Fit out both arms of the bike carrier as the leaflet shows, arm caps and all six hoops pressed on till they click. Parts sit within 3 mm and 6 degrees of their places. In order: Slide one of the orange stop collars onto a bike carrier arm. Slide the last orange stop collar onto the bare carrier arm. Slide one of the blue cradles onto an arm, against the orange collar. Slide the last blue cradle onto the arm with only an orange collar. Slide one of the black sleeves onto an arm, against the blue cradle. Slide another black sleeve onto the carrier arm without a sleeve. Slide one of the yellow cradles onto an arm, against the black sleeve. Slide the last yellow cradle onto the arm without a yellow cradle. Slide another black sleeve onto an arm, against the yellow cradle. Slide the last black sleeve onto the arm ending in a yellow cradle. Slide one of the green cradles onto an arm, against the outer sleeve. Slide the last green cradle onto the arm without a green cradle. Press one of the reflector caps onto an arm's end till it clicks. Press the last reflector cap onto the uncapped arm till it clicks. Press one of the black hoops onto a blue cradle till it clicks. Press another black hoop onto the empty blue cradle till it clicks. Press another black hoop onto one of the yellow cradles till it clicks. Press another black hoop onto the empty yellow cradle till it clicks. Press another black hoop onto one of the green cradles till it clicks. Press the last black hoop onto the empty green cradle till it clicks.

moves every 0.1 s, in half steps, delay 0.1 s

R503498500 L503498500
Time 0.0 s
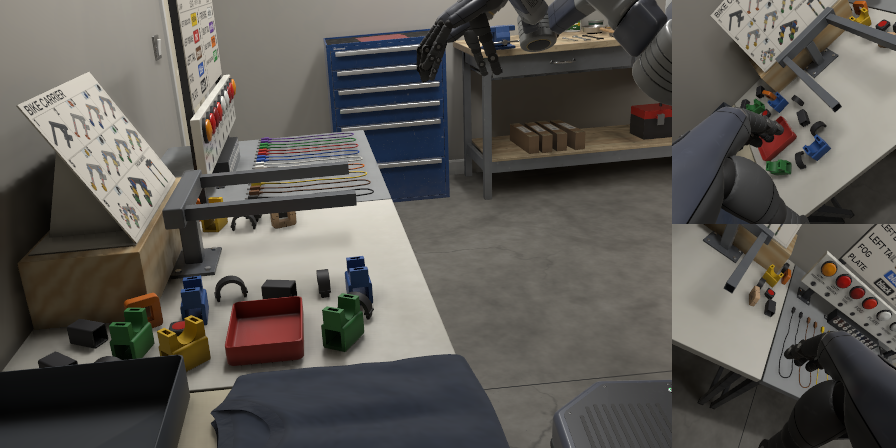C520 R566564653500600500400500508096t515488623i521606624m504606625r487607622l472604602e626550712 L550547542500600500600500492096t515512623i521394624m504394625r487393622l472396602e617543492

Lm500502500
Li498500500m500519499r500511501l500502501
Li496500500m500544485r500542494l502524507
Li495500500m501554462r502563467l506554496
Lm502539457r503548448l507560467
Li498500500m501515471l504536455
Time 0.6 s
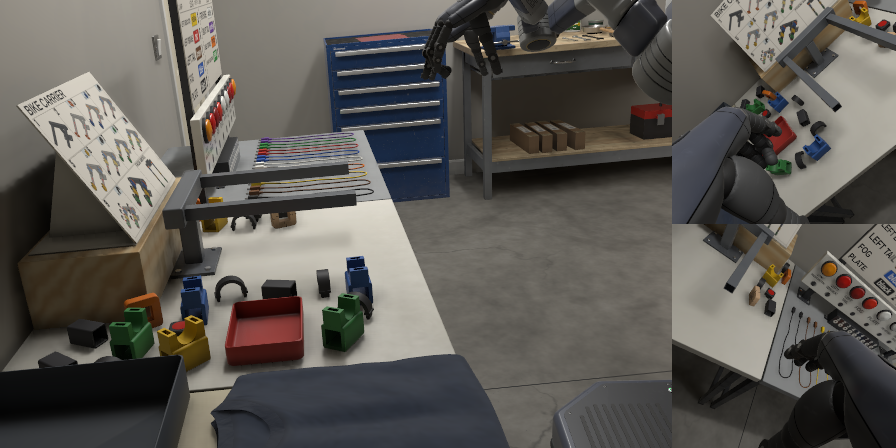C520 R566564653500600500400500508096t515488623i521606624m504606625r487607622l472604602e626550712 L550547542500600500600500492075t515512623i517395624m505449597r489452600l476440604e617543492

Ll501509467
Lm501501494l500499486
Lm501500496r500500495l501499495
Rm500498500 Ll501499497
Ri498500500m500481499r500489501l500498501 Lm500500499r500500498
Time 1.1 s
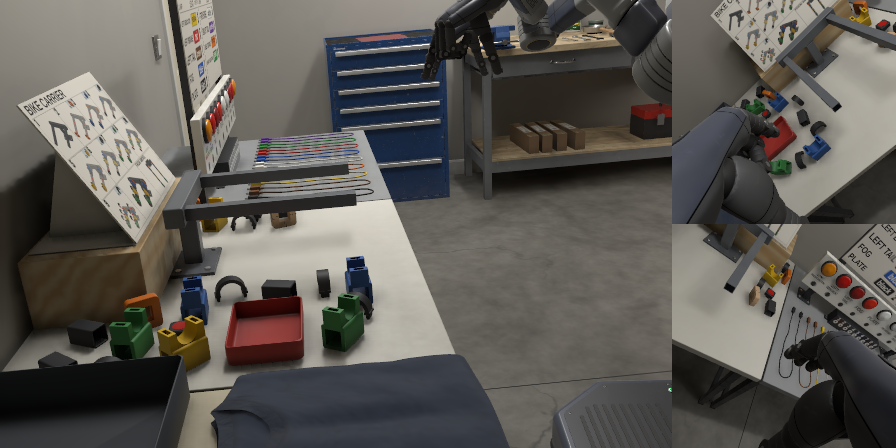C520 R566564653500600500400500508096t515488623i521606624m504606625r487607622l472604602e626550712 L550547542500600500600500492072t515512623i515394624m506456575r490460568l479461561e617543492

Ri496500500m500456485r500458494l502476507 Lr500500499
Ri495500500m502446462r502437467l506446496
Rm502461457r503452448l507440467
Ri498500500m502485471l505464455
Rm501496488l501491467
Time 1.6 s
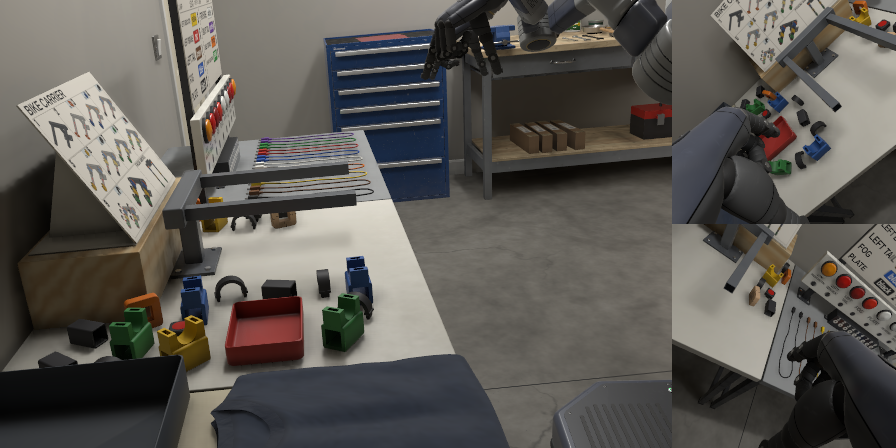C520 R566564653500600500400500508072t515488623i516604624m506545584r490540579l478540584e626550712 L550547542500600500600500492072t515512623i515394624m506456575r490460566l479461560e617543492

Rm500499494l500501486
Rm500500496r500500498l500501496
Rr500501496l500501497 B502500500
Rr500500498 B507500501
Rr500500498 B513500503
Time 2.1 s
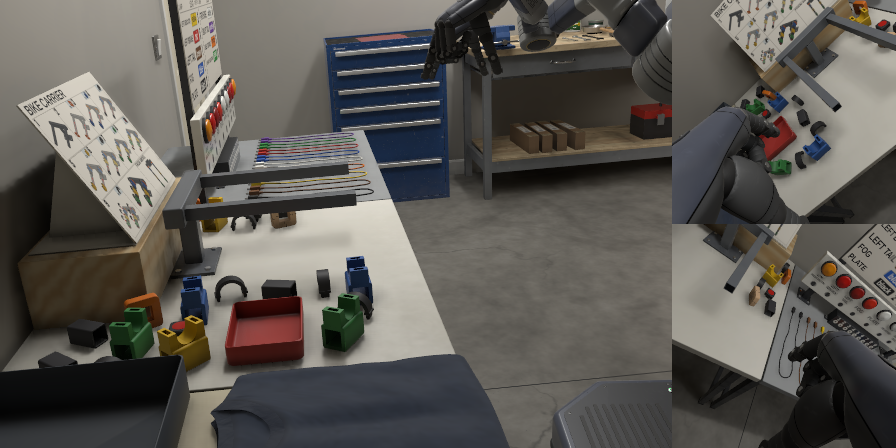C520 R566564653500600500400500508072t515488623i515606624m506544575r490540568l478539560e625550712 L550547542500600500600500492072t515512623i515394624m506456575r490460566l479461560e616543493

B520499504
L496502501 B526499505
B532499506
B538500507
B543499508
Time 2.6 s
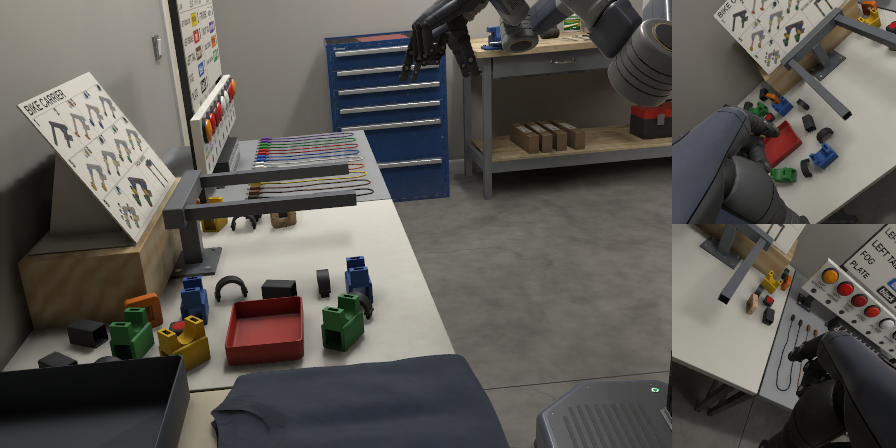C520 R551564653500600500400500506072t515488623i515606624m506544575r490540567l478539560e607550713 L537547542500600500600500493072t515512623i515394624m506456575r490460566l479461560e603543493

B547499509
B550499509
R501500501 B553499510
B555499510
B557499511
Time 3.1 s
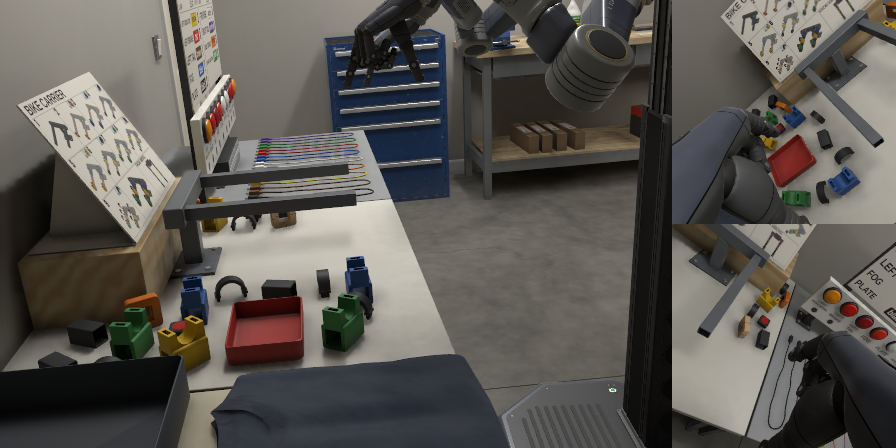C520 R522564651500600500400500503072t515488623i515606624m506544575r490540567l478539560e575550713 L512547539500600500600500497072t515512623i515394624m506456575r490460566l479461560e579543493

B557500511
B557499511
B556499510
B555499510
B552499509
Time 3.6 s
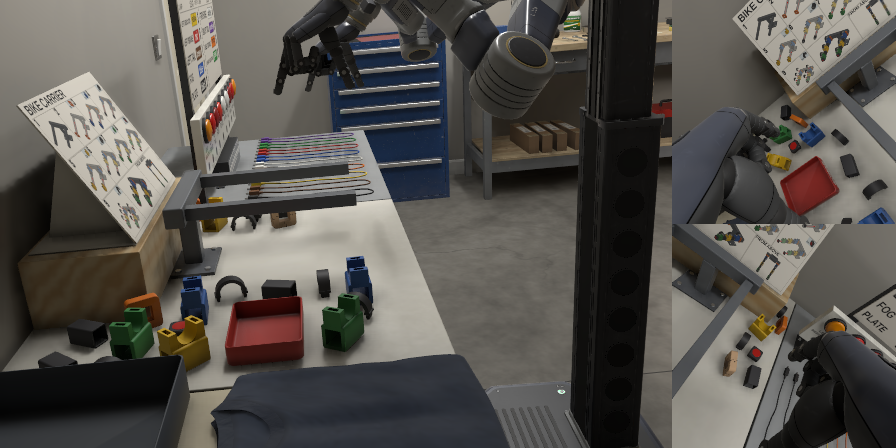C520 R489564647500600500400500499072t515488623i515606624m506544575r490540567l478539560e540550711 L484547535500600500600500501072t515512623i515394624m506456575r490460566l479461560e553543491

B549499509
B545499509
B540499508
B535499506
B530500505
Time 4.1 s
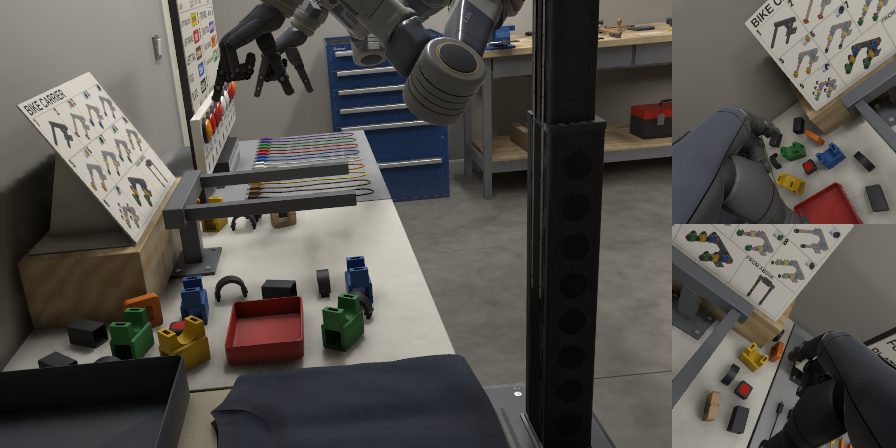C520 R462564643500600500400500495072t515488623i515606624m506544575r490540567l478539560e513550709 L461547531500600500600500504072t515512623i515394624m506456575r490460566l479461560e533543490

B524500505
B517500504
B510500502
hold
hold
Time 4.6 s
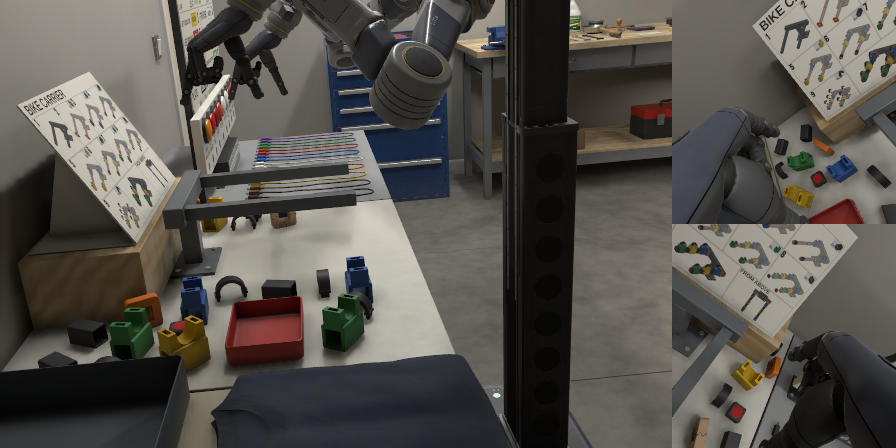C520 R452564641500600500400500494072t515488623i515606624m506544575r490540567l478539560e504550708 L452547529500600500600500506072t515512623i515394624m506456575r490460566l479461560e526543489

hold
hold
hold
hold
hold
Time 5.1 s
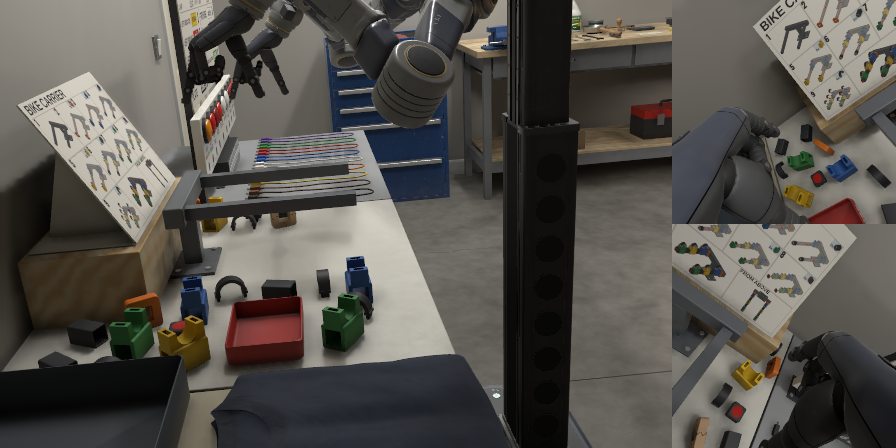C520 R452564641500600500400500494072t515488623i515606624m506544575r490540567l478539560e504550708 L452547529500600500600500506072t515512623i515394624m506456575r490460566l479461560e526543489

hold
hold
R488496508t500508502i500492502
R471492516501498499500t500512502i500489502
R444488528t500511501i500487501
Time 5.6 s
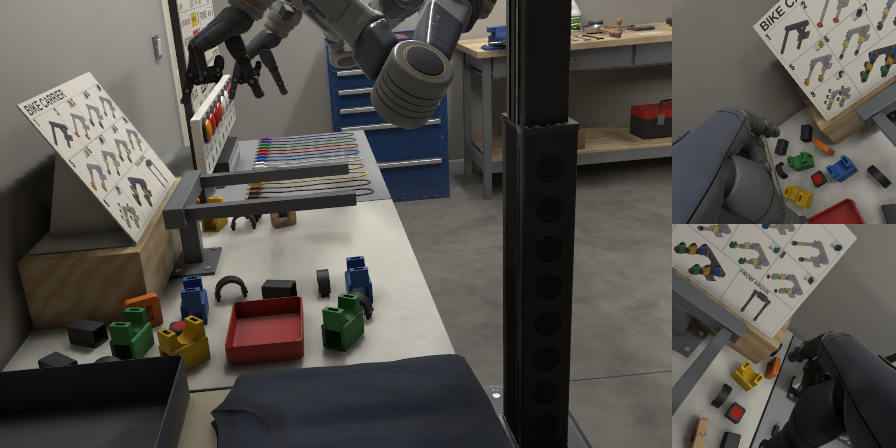C520 R450564642500600500400500494065t515492624i515600625m506544575r490540567l478539560e503549708 L453547529500600500600500506072t515512623i515394624m506456575r490460566l479461560e526543489

R422486537503496497500t500506500i500495500
R412492541503494497500t500507501i500493501m500500498r500500498l501500499e482472501
R408502539504494499500t500501500i500498500m500500499r500500499l501500500e480474496
R407516535504494499500t500501499i500498499e478482488
R411534528504494499500m500500501e477492481
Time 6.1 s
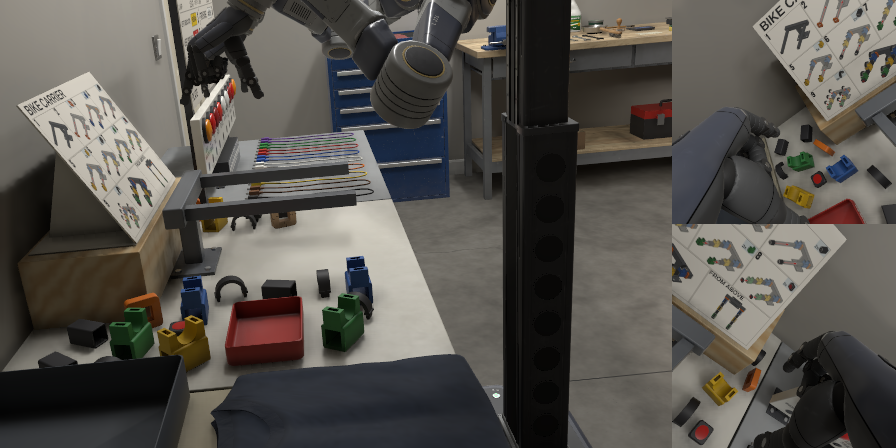C520 R427563652504600504401504489048t515503625i515589626m506544573r490540566l479539559e498542707 L452547529500600500600500506072t515512623i515394624m506456575r490460566l479461560e526542489

R424558521504494499500t500502500e481506477
R437576515504494499500t500510500i500490500m500500499r500500499l500500499e485516475
R449588510504494499500t500502500i499500500m500499500r500500501l500500501e490522474
R457596504504494499500i500503500m500500501r500500501l500500501e490524471
R463600502504494499500i500505500m500500501
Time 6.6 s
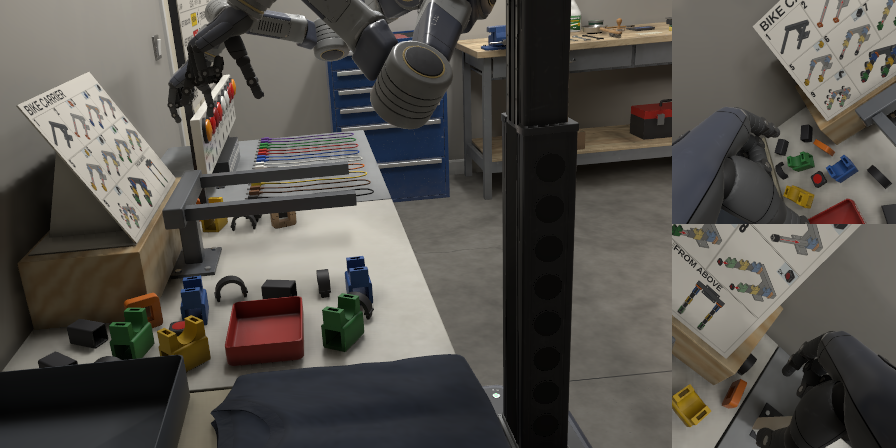C520 R408582657507599508402508484042t515508625i515585625m506543574r490540566l479539560e494546700 L452547529500600500600500506072t515512623i515394624m506456575r490460566l479461560e526543489

R469600502504494499500
R473602500504494499500
R476602501504494499500
R480600502e486516461
R484594504503496500500
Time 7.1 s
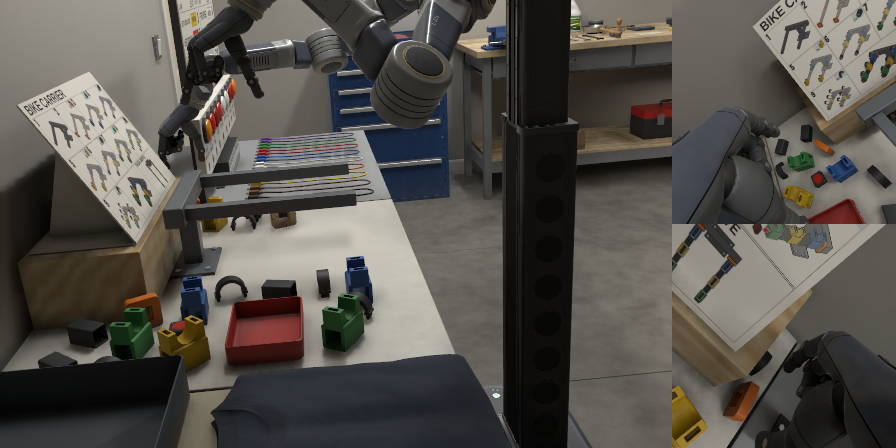C520 R400609658509599512403512479046t515505624i515588625m506543575r490540567l479539560e491552690 L452547529500600500600500506072t515512623i515394624m506456575r490460566l479461560e526543489

R493572504
R501546501
R504522502
hold
R503500500500500500500
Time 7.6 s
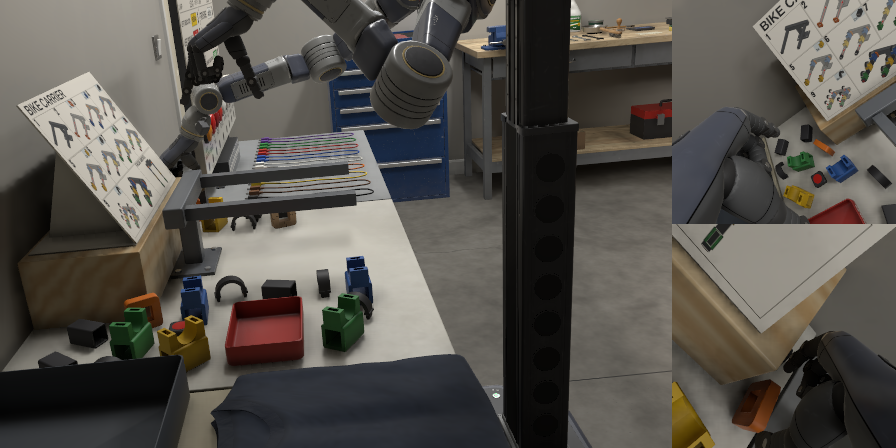C520 R398623658509599513403512478046t515505624i515588625m506543575r490540567l479539560e490554686 L452547529500600500600500506072t515512623i515394624m506456575r490460566l479461560e526543489

hold
hold
hold
hold
R506498500
R507496502
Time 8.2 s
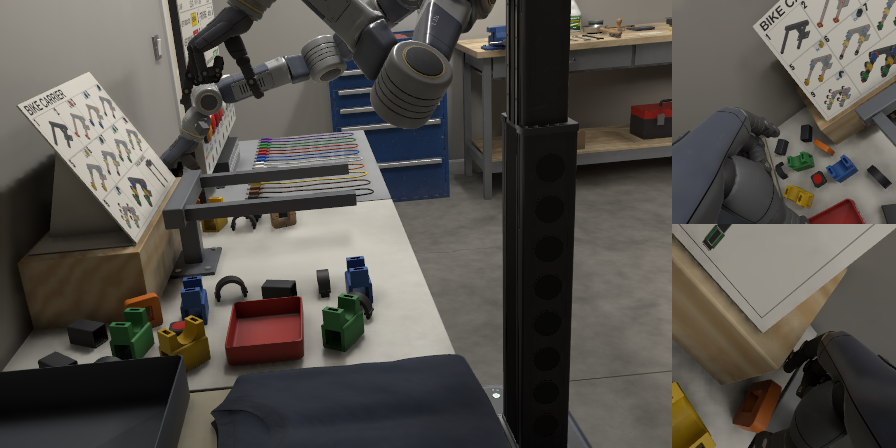C520 R398623658509599513403512478046t515505624i515588625m506543575r490540567l479539560e490554686 L452547529500600500600500506072t515512623i515394624m506456575r490460566l479461560e526543489

hold
hold
hold
R504510502
R506522503
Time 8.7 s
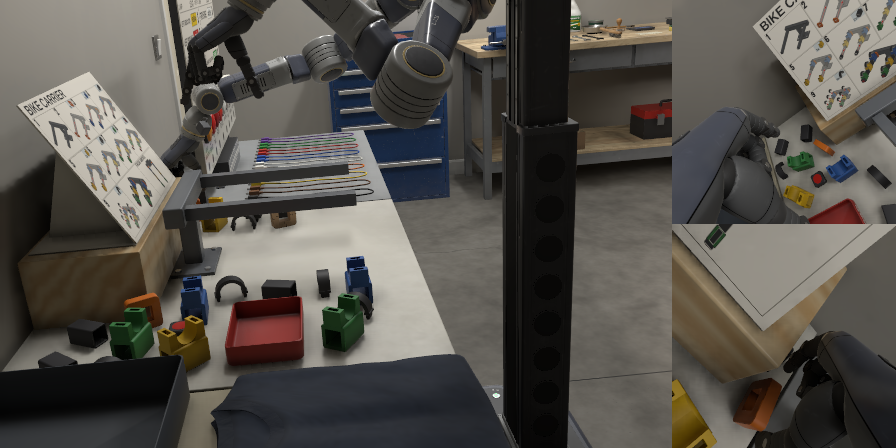C520 R398624659509599513403512478046t515505624i515588625m506543575r490540567l479539560e491555686 L452547529500600500600500506072t515512623i515394624m506456575r490460566l479461560e526543489

R504530504500502500500
R505532506
R505530506
R507524504
R504512502
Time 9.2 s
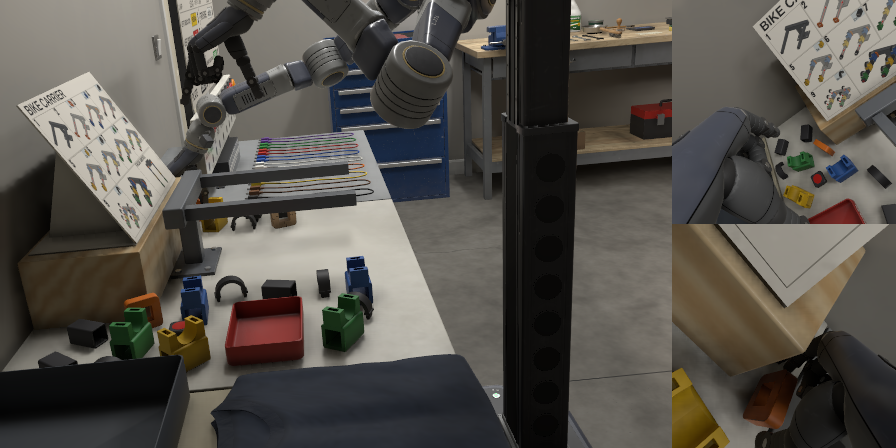C520 R399632660510599513403512479046t515505624i515588625m506543575r490540567l479539560e491557683 L452547529500600500600500506072t515512623i515394624m506456575r490460566l479461560e526543489

hold
R501498501
hold
Rt500504500i500495500
Rt500505500
Rt500505500i500495500
